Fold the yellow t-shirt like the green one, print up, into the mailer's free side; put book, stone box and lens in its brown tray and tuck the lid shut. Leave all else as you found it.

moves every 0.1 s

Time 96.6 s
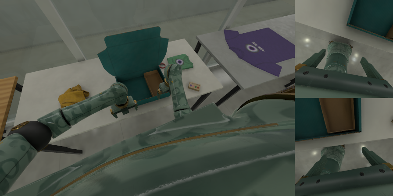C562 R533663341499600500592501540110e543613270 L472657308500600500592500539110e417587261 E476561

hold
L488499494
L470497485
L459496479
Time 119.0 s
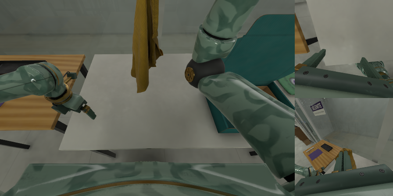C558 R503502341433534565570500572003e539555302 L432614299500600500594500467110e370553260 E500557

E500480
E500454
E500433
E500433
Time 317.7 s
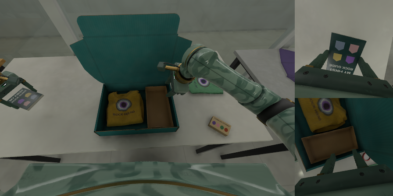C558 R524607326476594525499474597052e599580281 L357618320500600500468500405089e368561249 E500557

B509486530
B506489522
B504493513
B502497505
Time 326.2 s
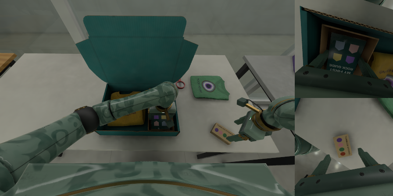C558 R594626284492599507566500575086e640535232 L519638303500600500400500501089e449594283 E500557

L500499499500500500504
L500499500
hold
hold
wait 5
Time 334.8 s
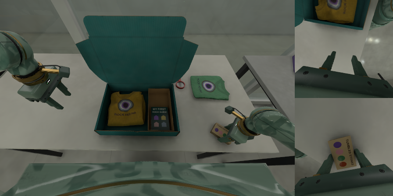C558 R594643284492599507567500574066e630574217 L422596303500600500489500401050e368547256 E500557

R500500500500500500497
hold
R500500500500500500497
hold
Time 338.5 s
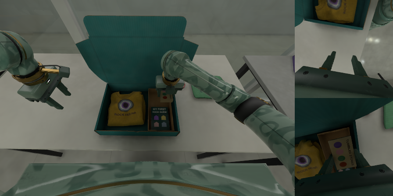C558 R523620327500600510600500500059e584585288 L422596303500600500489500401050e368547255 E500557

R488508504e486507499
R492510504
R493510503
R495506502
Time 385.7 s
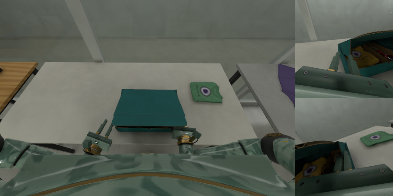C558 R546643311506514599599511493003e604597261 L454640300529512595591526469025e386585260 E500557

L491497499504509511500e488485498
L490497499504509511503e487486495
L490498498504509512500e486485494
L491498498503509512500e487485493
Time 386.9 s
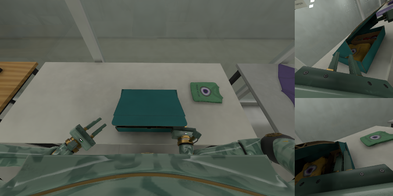C558 R546643311506514599599511493003e604597261 L448636298567510574551567445028e373568254 E500557

L499495498506513506500e495489498
L499495499506513506500
L500495499506513507500
L499495498507513507500e496491498
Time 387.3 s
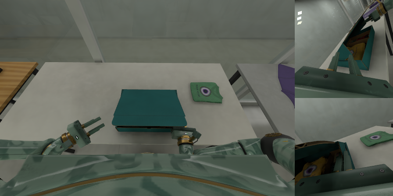C558 R546643311506514599599511493003e604597261 L447633298581511558530577444028e371564254 E500557

L499495498507513506500e496492497
L499495498506513506500
L501495499506513503500
L505496499505514499500
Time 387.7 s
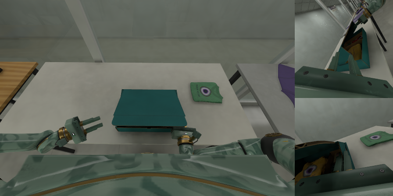C558 R546643311506514599599511493003e604597261 L447632297589512544515584447028e370560254 E500557

L507497499504515496500
L507497499504515495500
L507497499504514495500
L507497500504514496500
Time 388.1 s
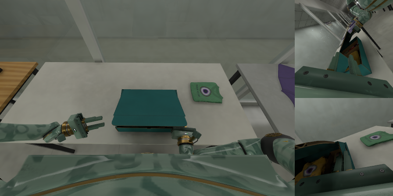C558 R546643311506514599599511493003e604597260 L450631296597504524509586450028e373563261 E500557

L507497500504514496500
L506497499504514496500
L506497499504514495500
L506497499504514495500
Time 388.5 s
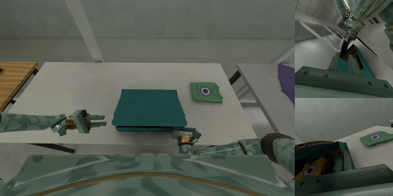C558 R546643311506514599599511493003e604597261 L453629296600495499504589455028e378566269 E500557

L505497499504514496500
L505497499504514496500
L504498499503511497500
hold
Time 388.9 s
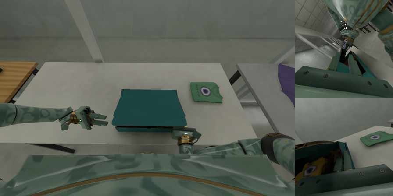C558 R546643311506514599599511493003e604597260 L454628296598491481500591459028e384569275 E500557

L500499500
hold
hold
L504497499500499500500
L509494497500498501497
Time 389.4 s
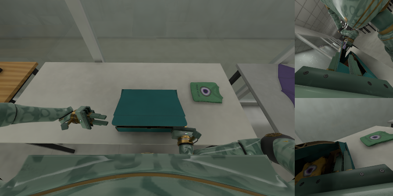C558 R546643311506514599599511493003e604597260 L455628296598491482501591459028e384569275 E500557

L512492496501497502500
L512492496501497502500
L513494497500498502500
L515497498500499501496
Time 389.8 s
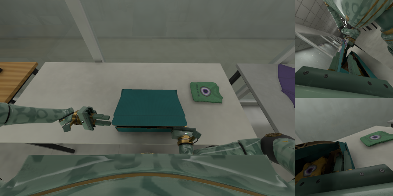C558 R546643311506514599599511493003e604597261 L460625294599494486500591459025e382565274 E500557

L516498498
L516499497
L511499498
hold
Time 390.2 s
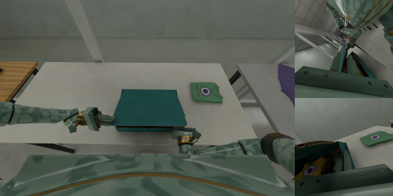C558 R546643311506514599599511493003e604597261 L466624293599494486500591459021e383566275 E500557

hold
L500500500500500500493
hold
L501500499499499500494
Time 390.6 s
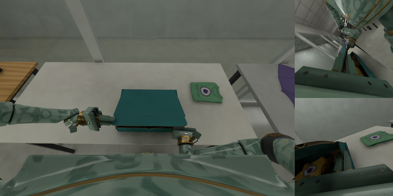C558 R546643311506514599599511493003e604597261 L467624293599494486500591460014e383566275 E500557

hold
L500500500500500500497
hold
L500499500500500500497
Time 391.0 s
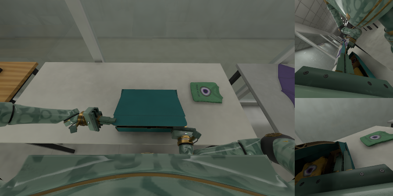C558 R546643311506514599599511493003e604597261 L467624293599494486500591459002e383566275 E500557

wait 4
R500500500
hold
hold
R500500500500500500510
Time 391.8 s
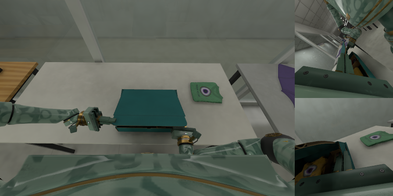C558 R546643311506514599599511493003e604597261 L467624293599494486500591459002e383566275 E500557

R500500500500500500517e501501496
Re502502494
R500500499
R500498493500498500500e506500491
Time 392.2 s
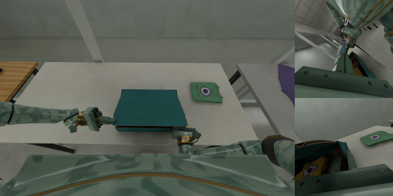C558 R546643311505514599599511493020e605597259 L467624293599494486500591459002e383566275 E500557

R500497486500495500503e510498487 L500500500
R499497482500494500500
R499498482500494500500
R499497483500494500500
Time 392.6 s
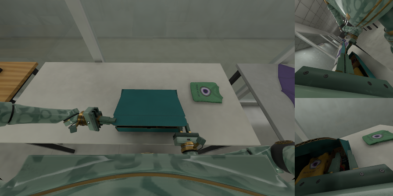C558 R546642303496514599599511502023e609596255 L467624293599494486500591459002e383566275 E500557

R501497484500494500500
R514497491498494500500
R527497498496495499500
R532498501495495499500
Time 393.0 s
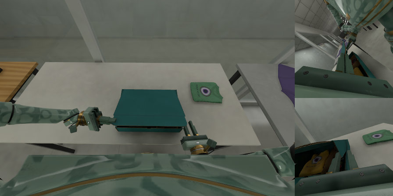C558 R552641300489518598599511509023e617589253 L467624293599494486500591459002e383566275 E500557

R533498501495495499497
R533497501495495499500
R531497502495495499500
R521497507491498498500
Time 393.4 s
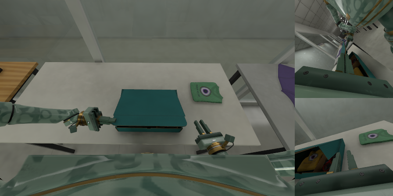C558 R566640300482525595598510516020e628575251 L467624293599494486500591459002e383566275 E500557

R509497512487500496500
R503497513485501496500
R503497513485502496497
R504496513485501496500
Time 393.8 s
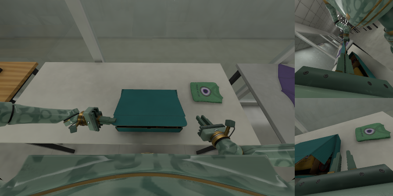C558 R569639307485549586599507512017e632566252 L467624293599494486500591459002e383566275 E500557

R504496512485501497500
R503496512485501497500
R503496512485501496497
R504496512485501496500
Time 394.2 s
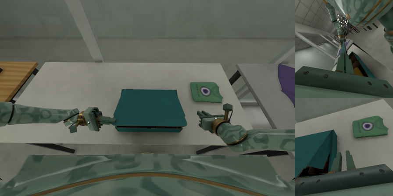C558 R571637312489568573599505510014e634559254 L467624293599494486500591459002e383566275 E500557

R504496511485502497500
R499495508484502498500
R495493504484503498500e495488520
R494492502484503498500e493488522
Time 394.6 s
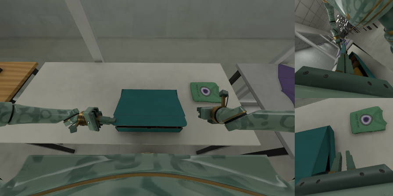C558 R570634315494583555600504506014e633554260 L467624293599494486500591459002e383566275 E500557

R493493502484503498500e492491521
R493493502484503498500
R493492503484503498497
R493491503484503498497
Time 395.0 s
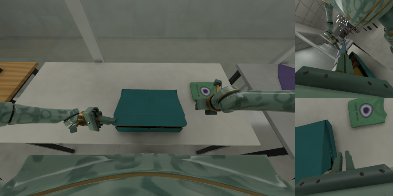C558 R567631316498594534600501501011e629550270 L467625293599494486500591459002e383566275 E500557

R493492501485503498500
R496495500491502499500
R499498500
hold
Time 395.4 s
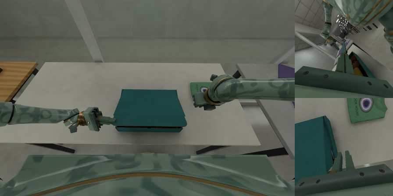C558 R565629317500597524600500499011e626547275 L467625293599494486500591459002e383566275 E500557

hold
L500503499507500500500
L500506497514500500500
L500508497516500500500
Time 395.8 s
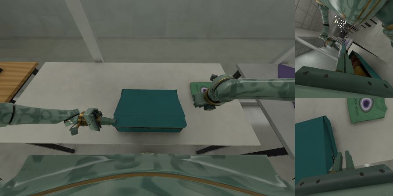C558 R565629317500597524600500499011e626547275 L467626293599496485500596471002e383567275 E500557

L500508497517500500500
L500507498517500500500
L499507499518500500500
L499508499518500500500
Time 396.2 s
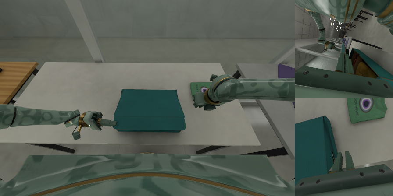C558 R565629317500597524600500499011e626547275 L466630292599500485500600496002e383568274 E500557

L500508499518499500500
L500507500518499500500
L500507501518500500500
L500508501518500500500
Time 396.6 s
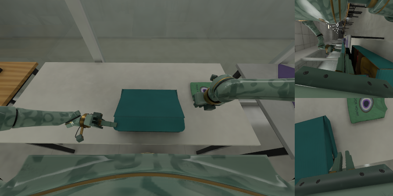C558 R565629317500597524600500499011e626547275 L467633292599503485500598521002e383570273 E500557

L500508501518500500500
L500507501518500500500
L500507501517500500500
L500504501511500500500
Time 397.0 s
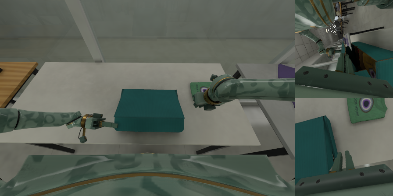C558 R565629317500597524600500499011e626547275 L467637292599506486501590543002e384572272 E500557

hold
hold
L500501500506500500500
L500502501510500500500
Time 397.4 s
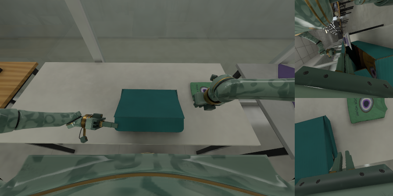C558 R565629317500597524600500499011e626547275 L467637292599506486501588548002e384572272 E500557

L500503501511500500500
L499504501512499500500
L499505501515499501500
L499505503517500501500
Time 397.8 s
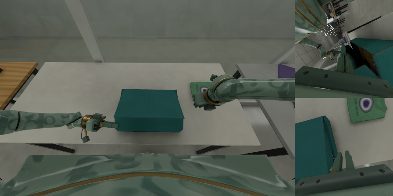C558 R565629317500597524600500499011e626547275 L467639293599508488501577564002e383573271 E500557

L500506503518500500500e502501503
L500507503518500501500
L500506504517500501500
L500505504518500501500
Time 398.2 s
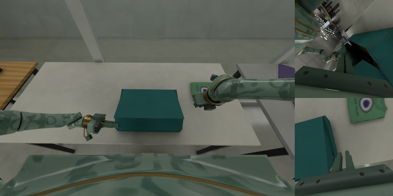C558 R565629317500597524600500499011e626547275 L467641295599510491501559581002e384574271 E500557

L500505504518500501500e502500503
L500505504518500501500e503500504
L500505505518501501500
L500504504516501501500
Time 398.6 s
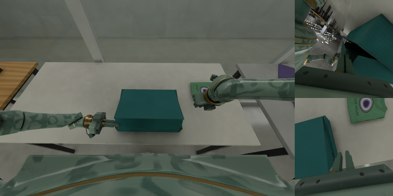C558 R565629317500597524600500499011e626547275 L467644297599512494502536593002e385575272 E500557

L500502503510500501500
hold
hold
L499503501506500502500
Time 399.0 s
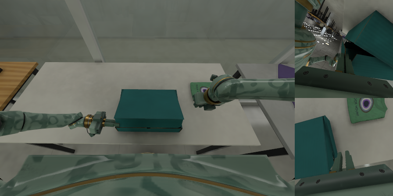C558 R565629317500597524600500499011e626547275 L467644298599512495501530595002e386576272 E500557

L499506503512500502500e501499503
L499507503513500502500e502500503
L500507503512500502500
L500507502512500502500
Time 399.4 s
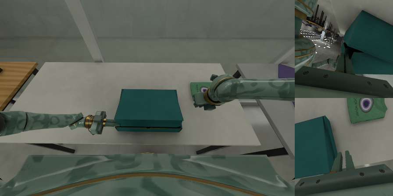C558 R565629317500597524600500499011e626547275 L466647299599514497501513599002e387577272 E500557

L500507501510500501500
L500506500507500501500
L500505500505499501500
L500503500504499501500
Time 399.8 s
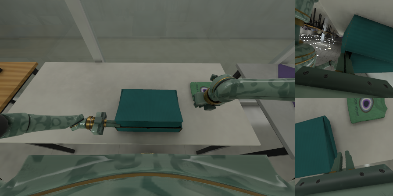C558 R565629317500597524600500499011e626547275 L467649299599514498501505600002e388579271 E500557

hold
hold
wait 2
R484501497 L500501501
R468502495
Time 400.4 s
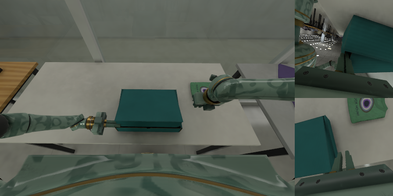C558 R562629316500597524600500499011e624548277 L466649299599514498501504600002e388579272 E500557

R463502495 L499502501503500501500
R463502495e473504528 L499502501
R463502494 L500502500
R463502494
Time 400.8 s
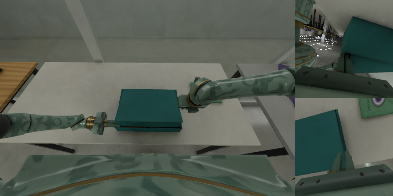C558 R546630314501597524600500499011e612550289 L466650299599514498502503600002e388579272 E500557

R464503494 L500501500503499500500
R464503495 L500502500
R464506494 L500502500
R464509493 L500502500
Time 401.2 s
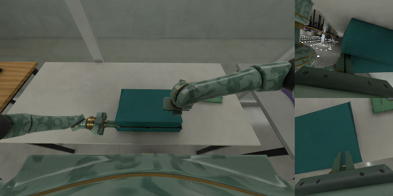C558 R530632311501597524600500498011e598554299 L466651299599514498502502600002e389580271 E500557

R464510493 L500502500502499500500
R465510493 L500502500
R465511493 L500502500502500500500
R467510493 L500502500
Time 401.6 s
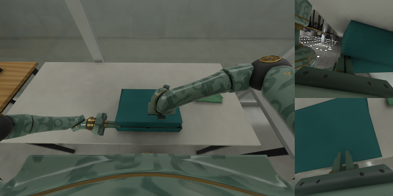C558 R514637308501597524600500498011e582560303 L466652299599514499501501600002e389581271 E500557

R480506495 L500501500502500500500
hold
R500500500
hold
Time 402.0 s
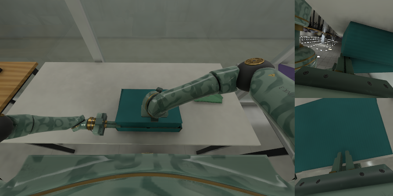C558 R509639307501597524600500499011e576562304 L466652299599514499501500600002e389581271 E500557

hold
R501501500
R501503500
R500504499
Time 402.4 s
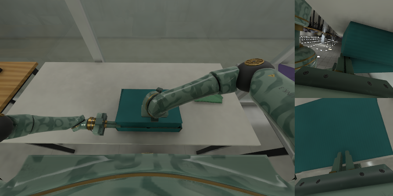C558 R509639307500597524600500499011e577562304 L466652299599514499501500600002e389581271 E500557

R500504499
R500504499
R500504500
R500504500501500500500
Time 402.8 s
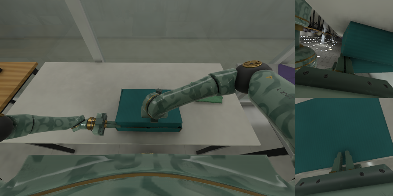C558 R509641307500597524600500499011e576564303 L466652299599514499501500600002e389581271 E500557

R501504500
R500504499
R500499500 L500499500500500500500
R500499500 L500499500
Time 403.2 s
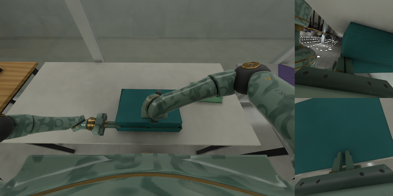C558 R509642307501597525600500499011e576564303 L466653299599514499501500600002e389581271 E500557

hold
hold
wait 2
L500499498501500500510
L500499498501500500507
